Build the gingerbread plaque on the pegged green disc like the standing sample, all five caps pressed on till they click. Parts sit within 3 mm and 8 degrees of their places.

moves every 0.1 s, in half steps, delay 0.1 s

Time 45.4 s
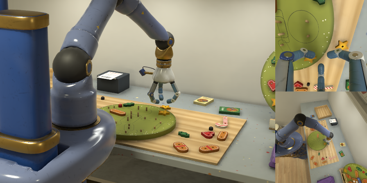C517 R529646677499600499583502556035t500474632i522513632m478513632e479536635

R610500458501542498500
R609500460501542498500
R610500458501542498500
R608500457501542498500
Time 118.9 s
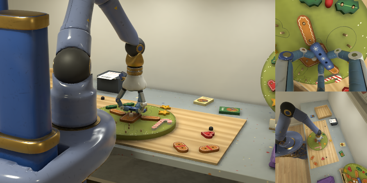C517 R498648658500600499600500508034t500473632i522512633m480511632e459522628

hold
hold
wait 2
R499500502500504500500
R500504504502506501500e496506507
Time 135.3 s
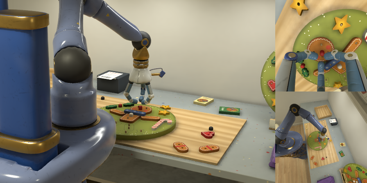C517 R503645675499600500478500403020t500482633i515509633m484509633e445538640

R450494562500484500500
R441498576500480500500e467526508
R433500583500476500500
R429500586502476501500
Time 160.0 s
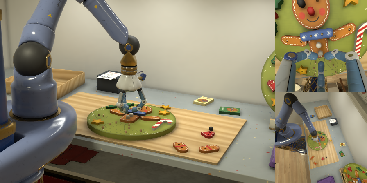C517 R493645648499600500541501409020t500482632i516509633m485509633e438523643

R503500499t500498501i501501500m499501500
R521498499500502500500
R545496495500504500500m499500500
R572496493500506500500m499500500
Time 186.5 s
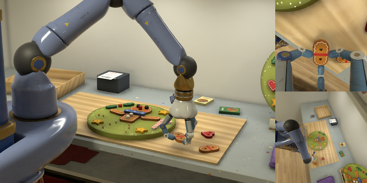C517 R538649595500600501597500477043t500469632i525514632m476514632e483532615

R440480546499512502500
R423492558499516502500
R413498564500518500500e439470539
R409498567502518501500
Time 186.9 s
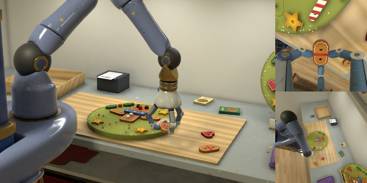C517 R522646607500600500594500466043t500469632i525514632m476514632e469523622

R409498567501518503500
R410500565501518503500
R413500564499518502500
R426504555500514500500
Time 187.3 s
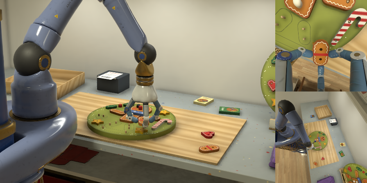C517 R505646620500600501589500455042t500469632i525514632m476514632e459518627

R443512543502510501500
R462518528501508503500
R480520513
R493516505
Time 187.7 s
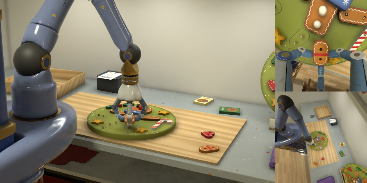C517 R494648628500600500586501449042t500469632i525514632m476514632e451517631

hold
hold
hold
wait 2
R501502498500498500500
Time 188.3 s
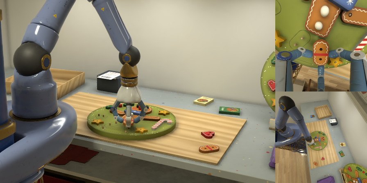C517 R494650628499600501586501449042t500469632i525514632m476514632e452518631

R502506496500494500500
R504508497500492500500
R503508499
R500508500
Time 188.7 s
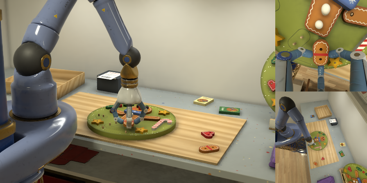C517 R494651627499600501587501452042t500469632i525514632m476514632e453518631

R500508500
R500508500
R500508500
R500508500
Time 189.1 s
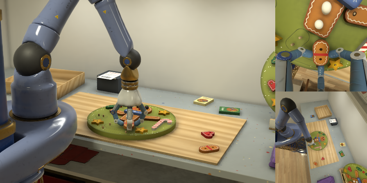C517 R494653628499600501588501452042t500469632i525514632m476514632e454519632

R500508500500498500500
R500506500
hold
hold
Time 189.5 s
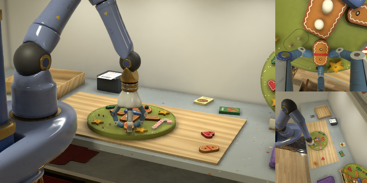C517 R494654628499600501588501453042t500469632i525514632m476513632e456520632

Ri500499500
Rt500499500i499500500
Rt500499501i501501500m499501500
Ri502501500m498501500
Rt500499503
hold
Rt500498502
hold
R501498498
R498488499t500498500
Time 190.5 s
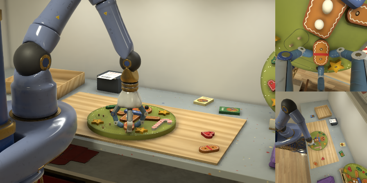C517 R494654628499600501588501453046t500468634i527515632m474514632e456520632

R501474498498502499500t500498500
R506460496498504499500t500500499i502501501m497502501
R509462495500504500500
R505480498t500501500i501501501m498502501
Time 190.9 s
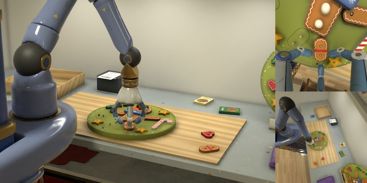C517 R495649627499600500588501452048t500466634i527515633m473515632e452517631

hold
hold
hold
R525492485500514500500
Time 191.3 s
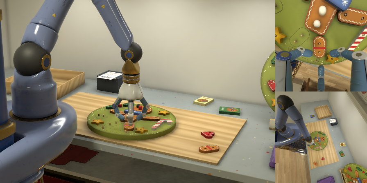C517 R495647627499600500587501451050t500467634i528516633m472517633e451516630

R552488472500528500500e519514507
R576490459500542500500
R590496453500550500500
R600500446498554499500
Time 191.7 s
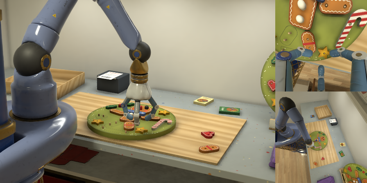C517 R504645622499600501577501436050t500467634i528516633m472517633e455519631

R601502445498556499500
R602500445499556497500
R602500445501556498500
R602500445501556498500
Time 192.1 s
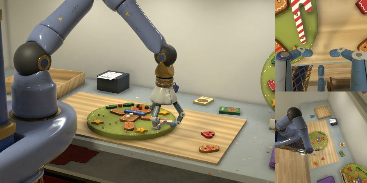C517 R526645610499600500545501411050t500467634i528516633m472517633e469529631

R601500445501556498500
R596502449499554497500
R587504454499548497500e557562474
R566514465499536497500
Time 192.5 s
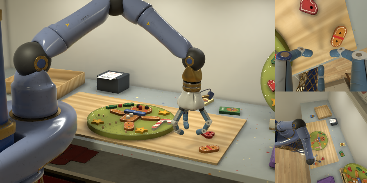C517 R547645599498600500506500400050t500467634i528516633m472517633e483542627

R545524477501524498500
R523526489502514496500
R511522496
R502512501
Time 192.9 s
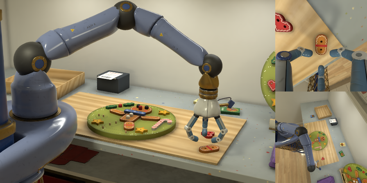C517 R557649593498600500486500401050t500467634i528516633m472517633e491552622

hold
hold
hold
hold
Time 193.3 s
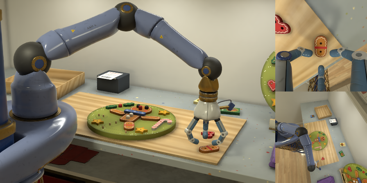C517 R557651594499600501485500401050t500467634i528516633m472517633e491552622

R499510502500502500500
R501522503500504500500
R501530503
R499530502500502500500
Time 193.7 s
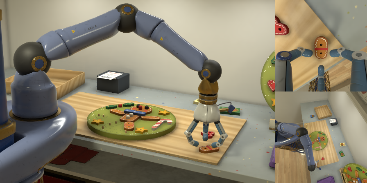C517 R558654594499600500484500401050t500467634i528516633m472517633e492554622

R499526502
R502518501
hold
hold
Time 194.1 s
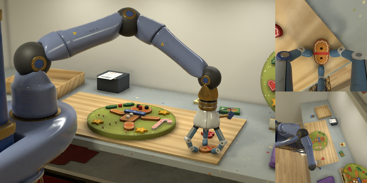C517 R558659594499600500483500401050t500467634i528516633m472517633e493557622

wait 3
Rt500505499i496497499m504497499
R500502500
Ri496498499
Rt500498500i498499499
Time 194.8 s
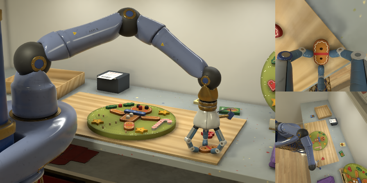C517 R558659594499600501483500401044t500471633i526515633m474515633e493557622

Rt500498500m501500499
Rt500499499i498498499
Rt500501499
Rm501499500
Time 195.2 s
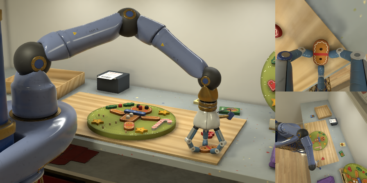C517 R558659594499600501483500401043t500469633i525515632m476514632e493557622

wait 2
Ri499499500
hold
R500502500
hold
R500504500
R499506502
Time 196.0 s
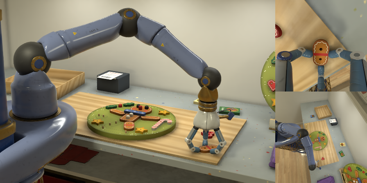C517 R558660594500600500483500401042t500469632i525514632m476513632e493557622

R497498501
R498486499
R500468500
R500450500
R491446505
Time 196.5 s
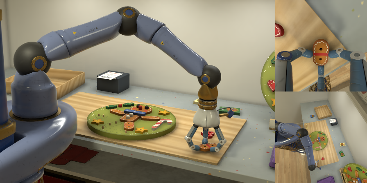C517 R558655594500600501483501401042t500469632i525515633m476513632e491553622

R474452512500498500500
R453464524500494500500e461458530
R432480534500492500500e450456538
R416492544499490502500e442454541
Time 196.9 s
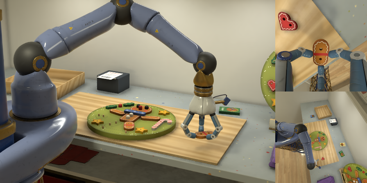C517 R552647597500600501485501401042t500469632i525515633m476513632e486546626

R405496549501488503500e436452540
R399498551501488503500
R399500553499488502500
R399500553499488502500
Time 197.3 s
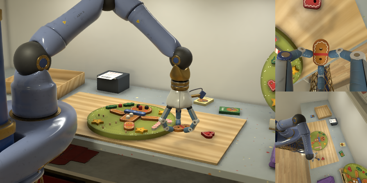C517 R533646607500600501493501400042t500469632i525515633m476513632e473536634

R399500553499488502500
R399500551499488502500
R399500551499488502500
R401498552501488503500e424470510
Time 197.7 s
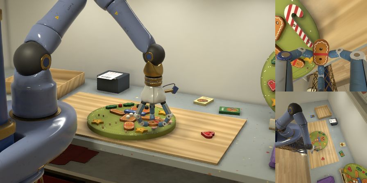C517 R512646618501600501502501400042t500469632i525515633m476513632e457526638

R400498554501488503500
R401500552499490502500
R405500549499490502500
R419504543501490503500
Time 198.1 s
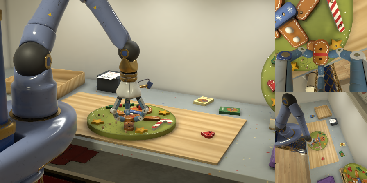C517 R491645629500600501510501401042t500469632i525515633m476513632e441520639

R438512532502492501500
R458520522500494500500
R479520512
R493516505
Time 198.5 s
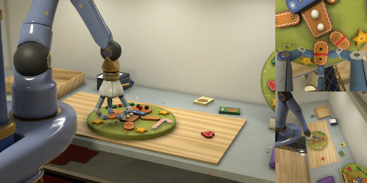C517 R477648636500600500516500401042t500469632i525515633m476513632e432518640

hold
hold
hold
hold
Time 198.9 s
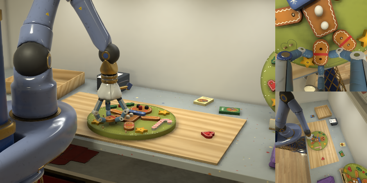C517 R476650636500600501516501401042t500469632i525515633m476513632e433519640

hold
R501502498500498500500
R500504496499494502500
R500508496499494502500
R499508497500496500500
R499508497
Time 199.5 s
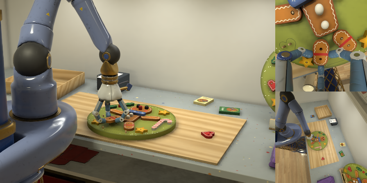C517 R476651636499600500519500402042t500469632i525515633m476513632e434519640

R501508498500498500500
R500510500
R500508500
R500508500
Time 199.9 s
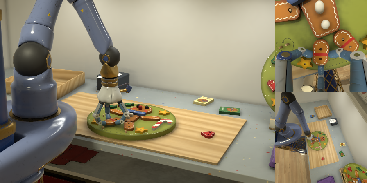C517 R476653636499600500521500402042t500469632i525515633m476513632e435520641

R500508500i499498499m501499499
R500506500
hold
R500502500
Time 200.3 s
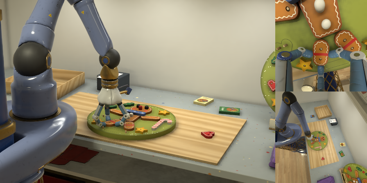C517 R476654636499600500520500402042t500469632i525514632m476513631e437521642

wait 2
Ri500499500
Rt500499500i499500500
Ri501500500m499501500
Rt500498502i502501500m498501500
Rt500499501
hold
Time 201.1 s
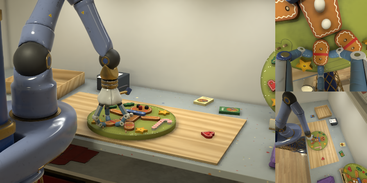C517 R476654636499600500520500402043t500468633i526515632m476512631e437521642

Rt500499501m499501500
hold
R500496500m499502501
R500488500i501500500m499502501
R503476499t500499501i502501501m498502501
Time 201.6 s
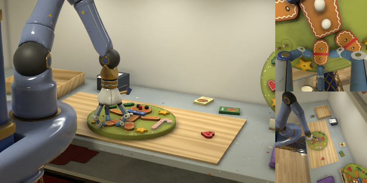C517 R476654636499600500520501402045t500468633i527515632m475513631e436521641

R505462498t500501500m497502502
R505464498t500500499i501501501
R503480499t500500499
Rt500499500
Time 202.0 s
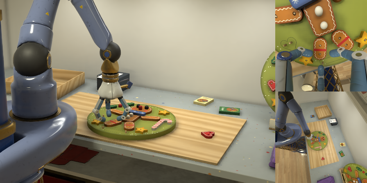C517 R477648635499600501520501402048t500468634i528516633m472516633e433517638

R502500501
hold
R513496500500502500500t500501500i499500500m501500500
R535488497t500505499i494497498m506497498
